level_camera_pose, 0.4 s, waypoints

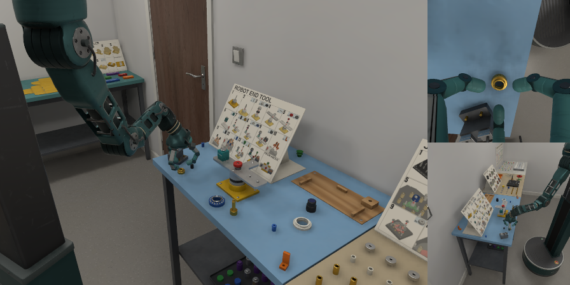R -141 648 1127, 0 100 0, -99 0 -15, 46, tips 0 -31 136, 28 16 137, -27 16 137. Base. Camera 1529, -1 44 90, 100 2 0
R465662532500600500401500485046t500500500i500500500m500500500 B500500500

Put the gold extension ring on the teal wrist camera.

R465670531500600500401500485046i501500500m499500500
